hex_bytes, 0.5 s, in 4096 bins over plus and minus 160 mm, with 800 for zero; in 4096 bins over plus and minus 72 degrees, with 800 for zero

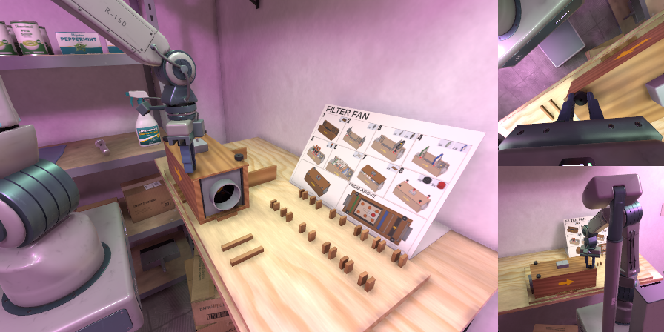R -156 238 523, 0 100 0, -1 0 100, 23. Base. Camera 416, -2 42 91, 100 4 0

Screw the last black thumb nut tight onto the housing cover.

7FE7F480080A800E5AFFF800800800
